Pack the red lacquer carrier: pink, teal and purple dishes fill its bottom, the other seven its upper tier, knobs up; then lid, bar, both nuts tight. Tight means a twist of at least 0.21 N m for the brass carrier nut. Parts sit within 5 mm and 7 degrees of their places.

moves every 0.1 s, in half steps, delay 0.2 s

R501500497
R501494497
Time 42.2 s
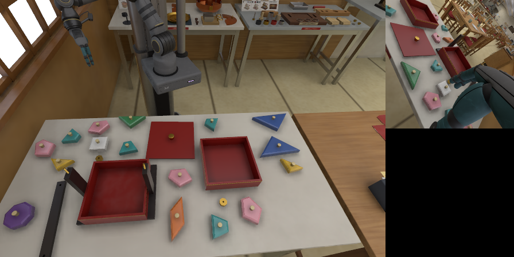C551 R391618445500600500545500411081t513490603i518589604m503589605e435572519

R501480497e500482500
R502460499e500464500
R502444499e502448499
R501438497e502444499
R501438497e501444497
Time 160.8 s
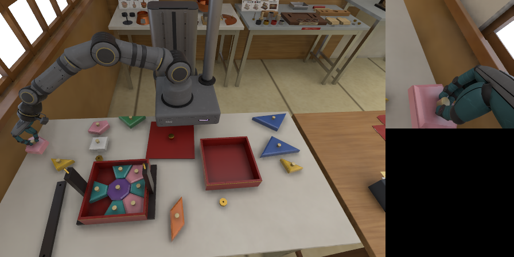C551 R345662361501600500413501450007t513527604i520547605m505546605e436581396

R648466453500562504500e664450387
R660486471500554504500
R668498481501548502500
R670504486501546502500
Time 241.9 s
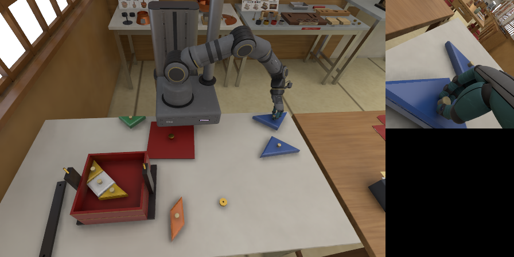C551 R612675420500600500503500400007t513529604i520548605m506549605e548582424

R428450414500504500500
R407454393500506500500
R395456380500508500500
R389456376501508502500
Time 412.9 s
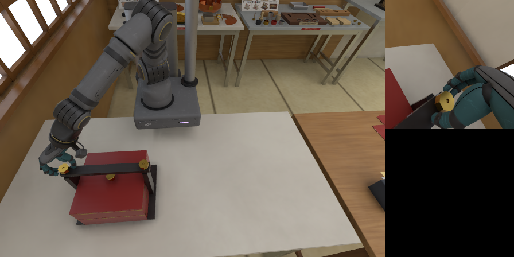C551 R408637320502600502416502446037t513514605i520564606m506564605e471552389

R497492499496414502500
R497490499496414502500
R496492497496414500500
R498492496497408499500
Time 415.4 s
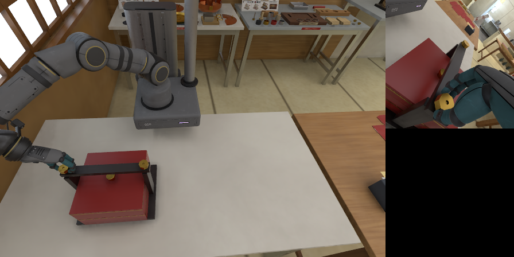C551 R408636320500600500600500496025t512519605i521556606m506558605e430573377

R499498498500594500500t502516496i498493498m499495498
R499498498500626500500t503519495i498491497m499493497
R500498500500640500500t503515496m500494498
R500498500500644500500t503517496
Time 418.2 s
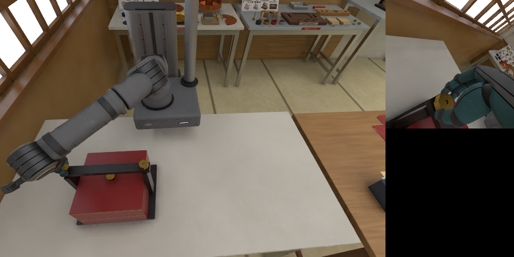C551 R408636320500600499451501587021t511521605i520555606m505555605e473581359

R500500500502498499500t502509498i499495499m500498499
Rt499500500i500499500m500499500
R500500500502496499500t500499500i500501500m500501500
R500500500500488500500t500499500i500502500m500502500
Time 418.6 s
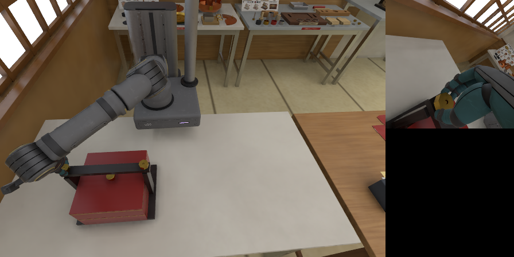C551 R408636320500600500451500587023t511520605i521556606m505556605e473581359

R500500500500450500500t500499500i500502500m500503500
R500498500500408500500t500498500i500503500m500503500
R500498500500374500500t501494499i500507499m500507500
R500498500500360500500
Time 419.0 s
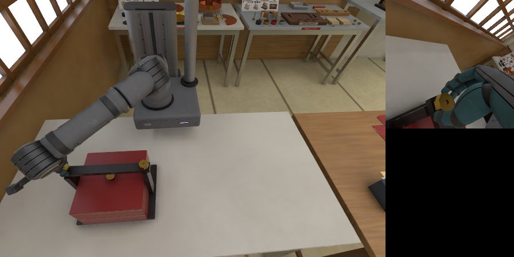C551 R408636320500600499433501574028t511518605i521558606m505558605e477577362

R500500500501354502500t501498500m501504500
R502500499501352502500i499501500
R502502499501352502500
R504504500500356500500
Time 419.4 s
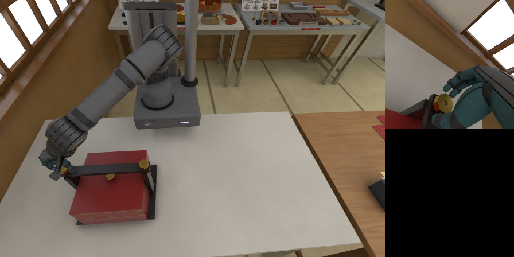C551 R407636320501600500400501503037t512514604i520564605m505564605e482561377

R504502498498372501500
R501496497496392502500
R499492498496408502500
R497492499496416502500
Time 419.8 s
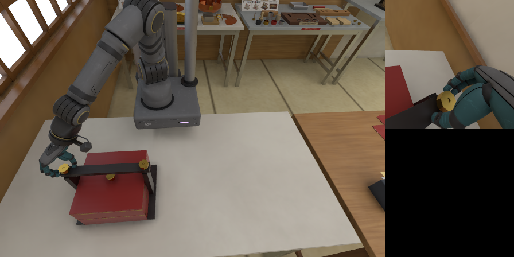C551 R408637320501600502420502440036t513515605i520564605m506564605e471551389

R496492500498416501500
R497492499498414501500
R498494496497406499500
R500494496496390497500
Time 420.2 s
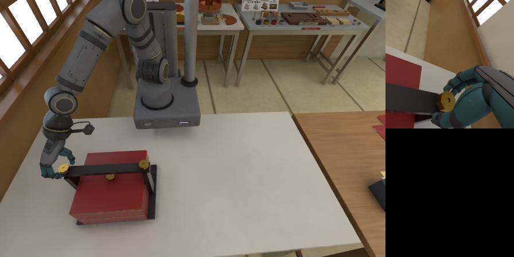C551 R408636321500600502463502407036t513515605i520564605m506564605e456549398

R499496494496372497500
R500496496496360497500
R498498496496354497500e421558439
R498498501498354496500
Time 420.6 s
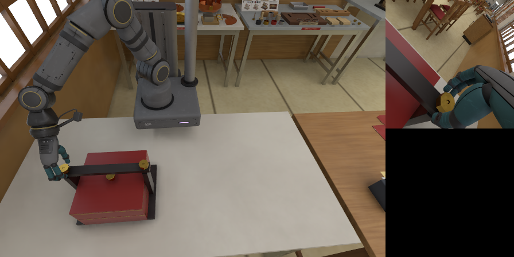C551 R408636320499600502529502404036t513515605i520564605m506564605e445553394

R498500501498352496500
R499500503501354497500
R497500504501364497500
R499500503502406499500
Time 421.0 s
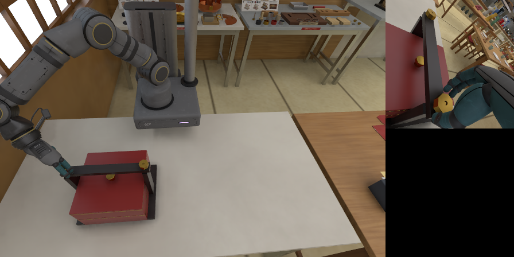C551 R408636320499600500586501449036t513515605i520564605m506564605e436561386

R499500503502450499500
hold
R500500500
hold
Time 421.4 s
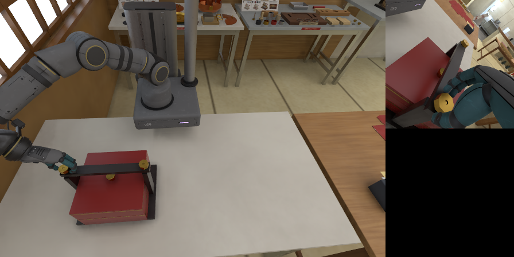C551 R408636320500600500600500497036t513515605i520564605m506564605e430573377

hold
Rt500501500
R500500500500502500500t500506500i500495500m500495500
hold
R500500500500504500500t500505500i500495500m500495500
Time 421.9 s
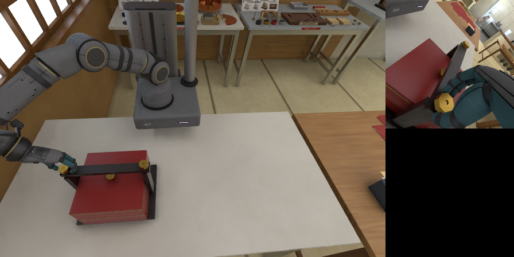C551 R408636320500600500600500498034t513516605i520563605m506563605e430573377

R500498500500504500500t500505500i500495500m500495500
R502498499500506500500t500499500i500495500m500495500
R502498499500514500500t500501500i500499500m499500500
R502500499500552500500t501508498i500498499m500498499
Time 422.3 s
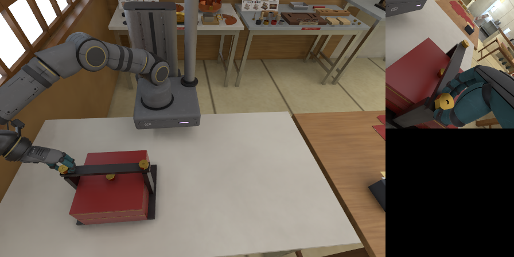C551 R408636320500600500600500496025t513520605i520557606m506558605e430573377

R499500498500594500500t501515496i500496498m500496498
R500498500500624500500t502519495i499493498m500493498
R500498500500640500500t503517495m500494498
R503498501500644500500i499493498m500494498
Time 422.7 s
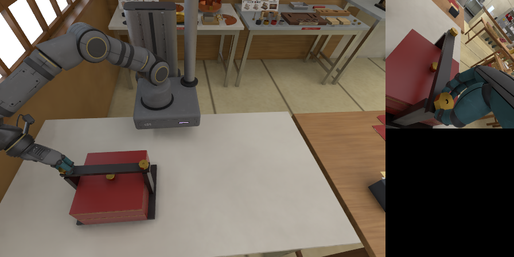C551 R408636320500600500590500456022t511522604i520557605m505556605e433565383

R502498499499646498500
R503498501499646498500
R501498502500644500500t504517495
R501498502500626500500
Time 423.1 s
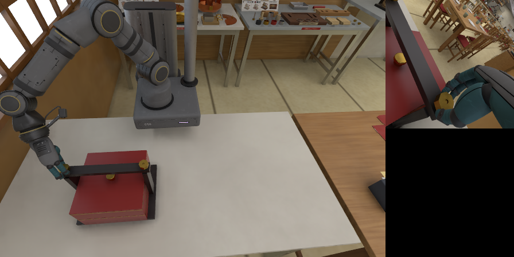C551 R408636320500600501539501408022t511522604i520556605m506556605e442555391

R502498499498606501500
R502498499498590501500
R502498499498584501500t505515496i498491498m499493498
R503498496498582501500
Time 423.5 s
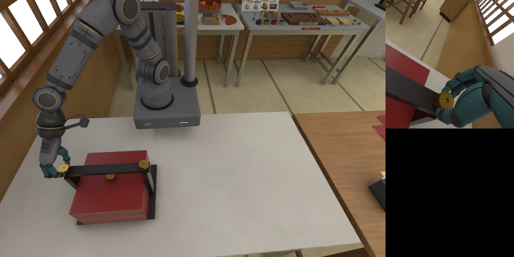C551 R408636320501600501464501407021t512523604i521557605m506557605e455549398

R503500496498580501500
R503500496499582503500
R501500497501598502500e595530432
R498498496502618504500
